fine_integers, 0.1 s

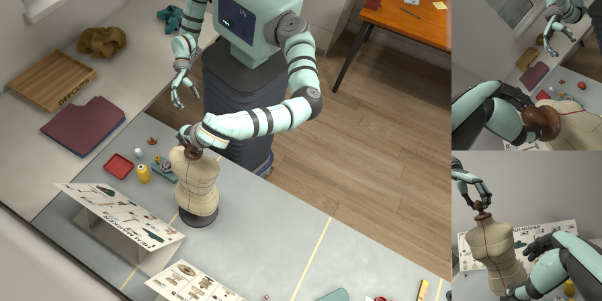R 383 104 402, 3 83 -56, 100 -4 0, 50, tips 13 8 105, 17 71 105, 3 70 105. L 524 292 481, -1 0 -100, -18 98 0, 26, tips 12 -20 104, 21 -60 105, 4 -58 105. Base. Camera 818 707 1263, -38 -37 -85, -73 68 3
38336,10445,40201,-16633,-16053,-8871,4982,1270,797,10469,1744,7052,10539,307,7027,10534,52433,29173,48056,2777,-31167,-59,2649,1210,-1960,10399,2072,-5954,10539,446,-5785,10480,0,0,0

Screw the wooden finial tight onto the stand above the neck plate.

38213,10539,40233,-16633,-16065,-8892,5017,1268,844,10472,1776,7007,10537,310,7043,10537,52264,29303,48172,9847,-29784,96,3047,1310,-1709,10399,2073,-6208,10538,446,-6044,10480,7,0,-4
